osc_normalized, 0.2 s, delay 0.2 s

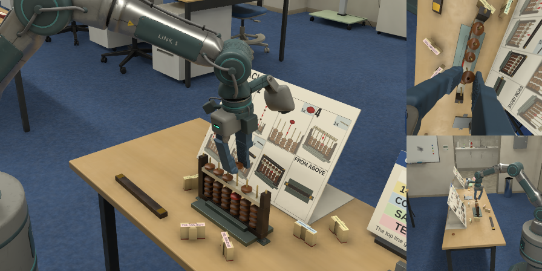R 605 -339 162, 16 3 -99, 97 18 16, 24. Base. Camera 54 -1127 709, 44 78 -45, 87 -49 1

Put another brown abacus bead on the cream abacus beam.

[-0.001, 0.000, -0.093, 0.000, 0.000, 0.000, 0.73, 0.000, 0.000, 0.000]
